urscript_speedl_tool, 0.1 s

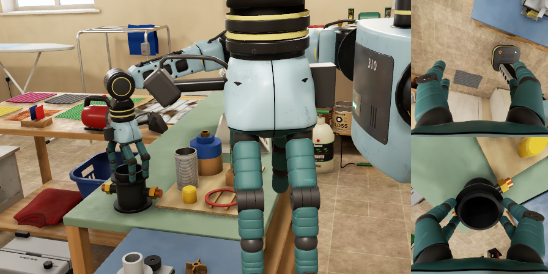R -215 450 1063, 0 100 0, 63 0 -78, 77, tips 19 -47 131, 19 46 131, -19 46 131, -19 -46 131. L 43 189 336, 0 100 0, 1 0 100, 112, tips 19 66 131, 19 -66 131, -19 -66 131, -19 66 131. Base. Camera 548, -2 33 94, 100 5 0

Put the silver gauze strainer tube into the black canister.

speedl(in_tool([-0.003, -0.007, -0.082, 0.00, 0.00, 0.00]), a=5) # right
rq_move(81) # right
set_thumb([0.000, 0.000, 0.000]) # right
set_index([0.000, 0.000, 0.000]) # right
set_middle([0.000, 0.000, 0.000]) # right
set_ring([0.000, 0.000, 0.000]) # right
speedl(in_tool([0.000, 0.000, 0.000, 0.00, 0.00, 0.00]), a=5) # left
rq_move(0) # left
set_thumb([0.000, 0.000, 0.000]) # left
set_index([0.000, 0.000, 0.000]) # left
set_middle([0.000, 0.000, 0.000]) # left
set_ring([0.000, 0.000, 0.000]) # left
set_base([0.000, 0.000, 0.00])
